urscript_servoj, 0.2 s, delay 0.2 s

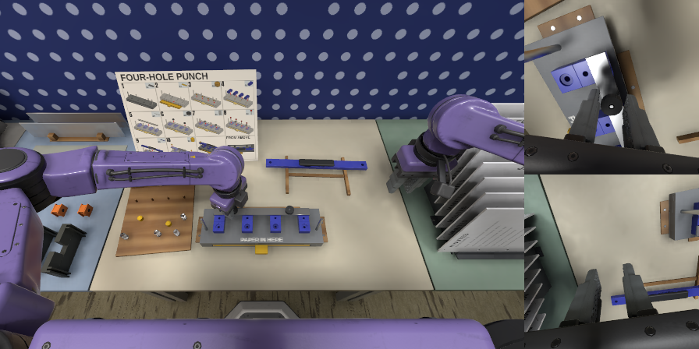R joints 142 75 34 124 -55 -95 70, 410 -324 217, 0 0 -100, 0 100 0, 29. L joints 81 35 75 110 -78 -88 -15, 415 81 79, 0 0 -100, 87 -48 0, 31. Torso joints 815. Base. Head 0 57. Camera 120 0 717, 54 0 -84, 0 -100 0
servoj([2.4727, 1.3098, 0.5896, 2.1587, -0.9513, -1.6531, 1.2254]) # right
rq_move(175) # right
servoj([1.4193, 0.6110, 1.3172, 1.9241, -1.3625, -1.5430, -0.2607]) # left
rq_move(172) # left
set_torso([0.815])
set_base([0.000, 0.000, 0.0000])
set_head([-0.0017, 0.9987])

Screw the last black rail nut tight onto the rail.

servoj([2.4743, 1.3100, 0.5899, 2.1586, -0.9493, -1.6552, 1.2259]) # right
rq_move(174) # right
servoj([1.4760, 0.5951, 1.2575, 1.9235, -1.3499, -1.4937, 0.8115]) # left
